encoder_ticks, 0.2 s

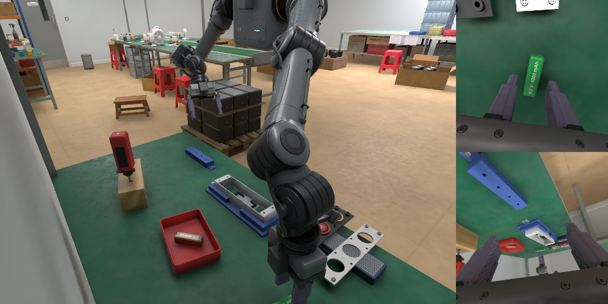R joints 24 27 -51 125 -71 -39 64, 304 53 162, 11 64 -76, -98 18 1, 94. L joints 68 47 -132 15 -49 47 78, 441 721 58, 0 0 -100, 7 100 0, 40. Torso joints 492. Base. Camera 685 951 515, -41 -78 -47, -88 47 -2
2321,2354,1468,3470,1245,1603,2775,94,2827,2586,544,2216,1492,2586,2938,40,492,0,0,2048

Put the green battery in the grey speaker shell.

2321,2354,1468,3471,1246,1603,2775,94,2785,2569,488,2198,1605,2631,3044,40,492,0,0,2048
